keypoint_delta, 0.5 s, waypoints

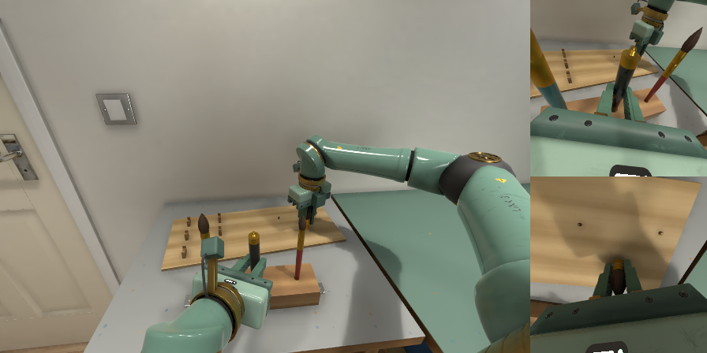R 118 399 498, -1 100 1, 86 0 51, 20. L -20 338 295, 31 36 88, 94 0 -33, 19. Base. Head -38 27. Camera 1255, 0 46 89, 100 0 0

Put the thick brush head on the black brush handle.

R488437483526500502473499497 L500500500482500506518500494 B500500500 E500500
